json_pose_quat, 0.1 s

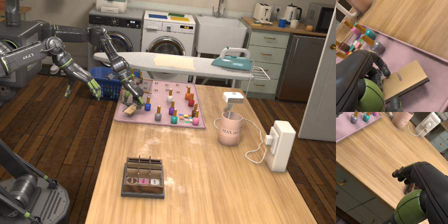R 387 -313 1057, 0 0 -100, 99 15 0, 96, tips 15 -12 123, 21 106 124, 4 106 125, -13 107 122, -28 104 102. L 576 12 876, 0 -1 -100, -90 43 0, 24, tips 16 -19 107, 17 -73 108, 6 -44 65, -10 -41 58, -21 -41 52. Base. Camera 644 -1650 1626, 6 91 -41, 99 -2 11
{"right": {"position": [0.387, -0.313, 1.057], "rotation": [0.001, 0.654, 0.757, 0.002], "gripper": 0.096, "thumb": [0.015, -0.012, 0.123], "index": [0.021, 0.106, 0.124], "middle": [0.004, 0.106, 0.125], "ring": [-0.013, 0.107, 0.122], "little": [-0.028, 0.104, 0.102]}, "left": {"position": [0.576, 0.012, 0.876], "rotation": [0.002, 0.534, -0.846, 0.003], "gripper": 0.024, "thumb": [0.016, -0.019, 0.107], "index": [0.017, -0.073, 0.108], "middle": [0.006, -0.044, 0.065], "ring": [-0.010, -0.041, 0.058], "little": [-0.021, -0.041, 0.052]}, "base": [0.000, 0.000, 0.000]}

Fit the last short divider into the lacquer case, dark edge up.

{"left": {"position": [0.576, 0.014, 0.897], "rotation": [0.002, 0.534, -0.846, 0.004], "gripper": 0.009, "thumb": [0.016, -0.022, 0.105], "index": [0.017, -0.069, 0.106]}}
